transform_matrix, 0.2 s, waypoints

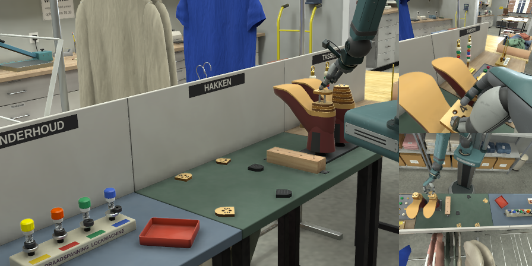R 619 -92 1060, 48 38 -79, 61 -79 -1, 12, tips 16 27 123, 16 65 124, 6 43 73. Base. Camera -924 1005 1440, 89 -36 -28, -39 -92 -4
matrix: 0.629 0.613 0.478 0.619 0.483 -0.790 0.378 -0.092 0.610 -0.007 -0.793 1.060; gripper: 0.012; thumb: 0.016 0.027 0.123; index: 0.016 0.065 0.124; middle: 0.006 0.043 0.073
base: 0.000 0.000 0.000

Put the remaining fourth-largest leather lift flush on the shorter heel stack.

matrix: 0.630 0.676 0.381 0.620 0.579 -0.737 0.349 -0.091 0.517 0.001 -0.856 1.060; gripper: 0.019; thumb: 0.015 0.022 0.124; index: 0.015 0.071 0.125
